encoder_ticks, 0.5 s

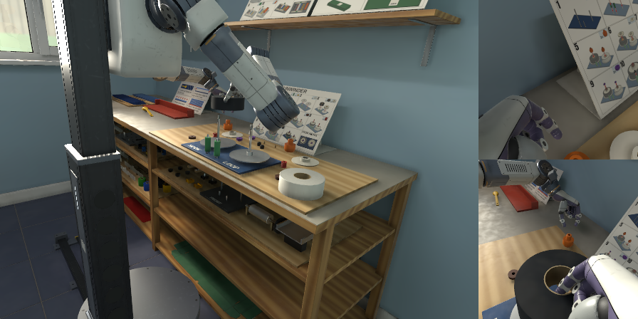R joints 37 27 -49 116 61 -70 31, 418 41 1037, -35 38 -86, 74 68 0, 24, tips 15 20 124, 16 72 125, 7 45 63, -11 43 56, -22 42 51. L joints 48 33 -23 39 81 -64 -32, 677 362 912, -12 -42 -90, -96 27 0, 21, tips 15 -21 124, 15 -72 125, 6 -43 74, -10 -40 66, -22 -39 60. Torso joints 812. Base. Camera -333 -915 1208, 62 71 -33, 77 -64 5
2468,2356,1495,3370,2744,1252,2398,24,15,20,124,16,72,125,7,45,63,-11,43,56,-22,42,51,2591,2424,1781,2487,2968,1321,1688,21,15,-21,124,15,-72,125,6,-43,74,-10,-40,66,-22,-39,60,812,0,0,2048

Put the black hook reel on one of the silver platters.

2456,2304,1450,3350,2701,1268,2396,8,17,41,119,17,51,120,7,45,63,-11,43,55,-22,42,51,2594,2417,1787,2448,2970,1335,1657,22,15,-22,124,15,-72,125,6,-43,75,-10,-41,65,-21,-39,60,812,0,0,2048
